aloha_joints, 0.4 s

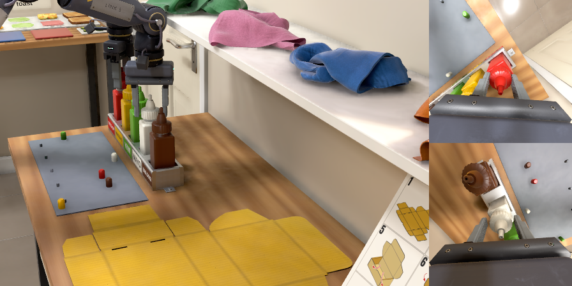R joints -30 58 -25 63 2 68 126, 589 -59 150, -1 0 -100, -93 37 0, 56. L joints -33 62 -64 69 35 71 117, 588 206 151, 0 0 -100, 67 74 0, 44. Torso joints 572. Base. Camera 160 -1517 678, 35 86 -37, 93 -38 0
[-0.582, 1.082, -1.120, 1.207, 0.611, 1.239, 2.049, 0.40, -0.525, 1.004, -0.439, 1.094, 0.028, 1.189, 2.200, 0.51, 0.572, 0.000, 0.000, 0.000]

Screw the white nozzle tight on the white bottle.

[-0.513, 0.984, -0.905, 1.212, 0.395, 1.172, 1.199, 0.34, -0.428, 0.970, -0.232, 1.101, -0.156, 1.188, 1.336, 0.51, 0.571, 0.000, 0.000, 0.000]
